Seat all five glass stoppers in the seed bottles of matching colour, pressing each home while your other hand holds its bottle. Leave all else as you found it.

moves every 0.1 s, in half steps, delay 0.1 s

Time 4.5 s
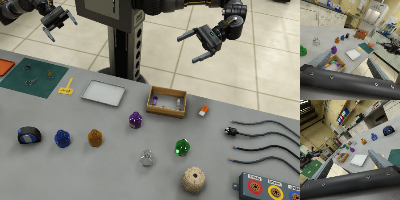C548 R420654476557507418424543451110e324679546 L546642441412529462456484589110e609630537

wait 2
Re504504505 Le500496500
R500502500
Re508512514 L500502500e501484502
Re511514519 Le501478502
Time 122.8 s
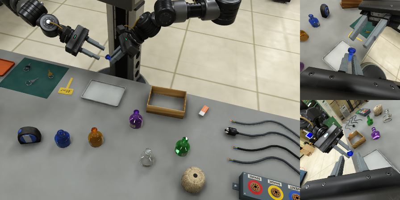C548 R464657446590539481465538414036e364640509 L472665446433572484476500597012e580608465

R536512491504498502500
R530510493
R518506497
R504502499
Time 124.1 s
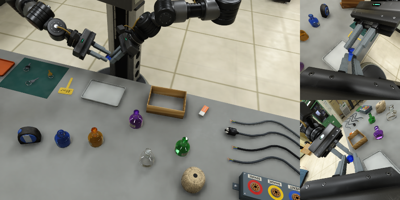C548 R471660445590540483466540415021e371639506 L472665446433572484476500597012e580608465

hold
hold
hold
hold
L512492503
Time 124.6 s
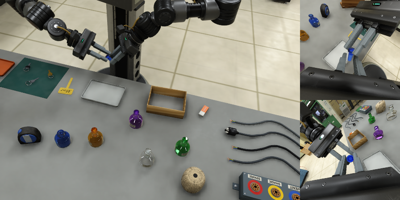C548 R471660445590540483466540415021e371639506 L472665446433573484476500597022e580608465

L529484509
L552472514
L565466512
L549474486500494500500
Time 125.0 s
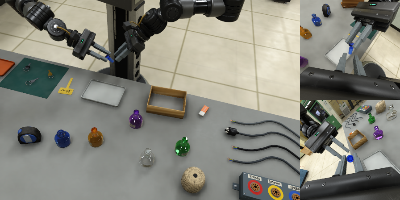C548 R471660445590540483466540415021e371639506 L480661448433573483476500597022e585607470

L519490454502490499540
L480510428503484498540e465492461
L452524416502478496540e437486434
R497500500499500506500 L439530413502474496540
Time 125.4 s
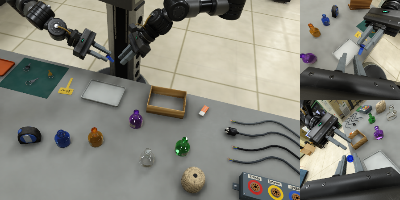C548 R471659445590540483466540415021e371639506 L482660438436573479468499595022e587607472

R498496501497502512500 L439528413500474497540
R501492502494502522500 L438528414500474497540
R501492502491502529500 L439530413499474498540
R501490502490502534500 L438530411499474498536
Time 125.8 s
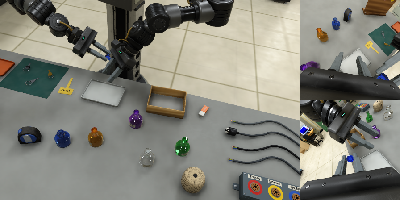C548 R471659445585549481461533414021e371635504 L469667419442575468451499587049e571606458

R500490500490502537500 L441530415499474498500
R500488500491500539500 L439528416499474498500e408508455
R498486501491498539500e540426481 L441528415497474500500e408508458
R498488501491498539500 L439528413497474500500e404514466
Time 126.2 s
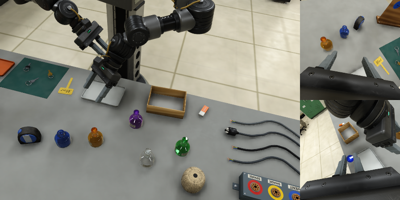C548 R471656445569568476454516413021e375621500 L456673401450576459436499577078e553608447

R497490502493500535500 L439530413498474501500e404520471
R497490500496500528500 L439526413497474502500e402518477
R498492501499500518500 L441528415496474501500
R498498501499500508500 L442526421496476501500
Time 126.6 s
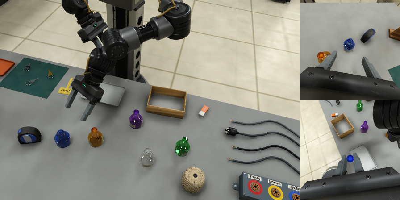C548 R470654445552581473453501412021e384608498 L444679383458575450423500564078e532611441

L447522427497478502500
L461518447497484502500
R501498502 L474510464497490502500
L487504482
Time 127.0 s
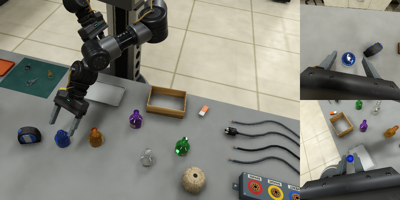C548 R470654445550582473453500412021e386606498 L435684369464574443415500553078e513616440

hold
L498500501497498500500
L498500501
hold
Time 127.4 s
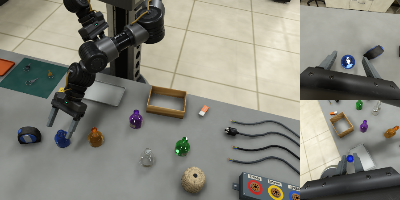C548 R470654445550582473453500412021e386606497 L434684368465573442414500552078e510617440

L500498500500500500500
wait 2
R500500500
R502500499
L500500500
hold
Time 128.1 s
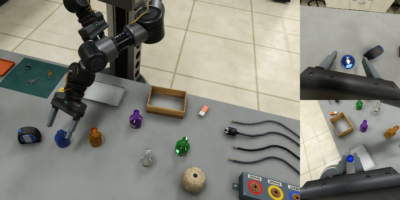C548 R470654445550582473453500412021e386606497 L433684368465573442414500552078e510617440

hold
L500514500
L499532498500500500488
L499550498
